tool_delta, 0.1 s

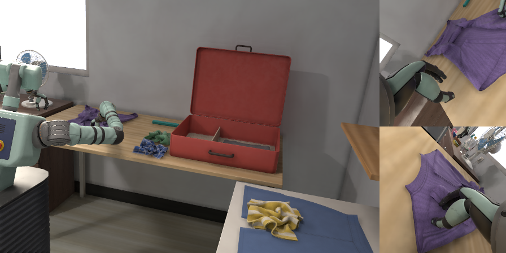R -508 731 1977, -1 100 0, -77 -1 64, 32, tips 13 17 105, 18 61 105, 4 61 105. L -850 625 2049, 0 100 0, -49 0 -87, 35, tips 12 -16 104, 18 -63 105, 3 -63 105. Base. Camera 748, 2 31 95, 100 -8 0

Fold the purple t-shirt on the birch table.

R500500503501500500490t501510498i500494499m500497499 L500499500500500500501t500500500i500500500m500500500 B500500500
